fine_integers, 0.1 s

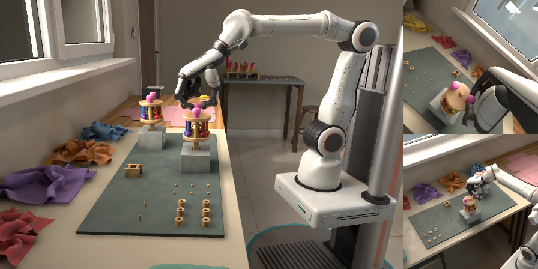R 532 -8 188, -1 1 -100, 100 -9 -1, 8, tips 24 44 154, 26 85 157, 9 62 93, -14 58 83, -30 58 75. Base. Camera 745 937 410, -23 -93 -30, -97 23 1
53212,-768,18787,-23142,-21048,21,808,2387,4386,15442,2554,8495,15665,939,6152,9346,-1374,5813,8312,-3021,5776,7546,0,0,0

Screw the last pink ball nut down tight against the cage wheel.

53033,-683,18747,-25686,-18009,136,0,2491,4873,15312,2627,8011,15496,939,6252,9046,-1456,5899,8047,-3021,5876,7246,-8,2,1
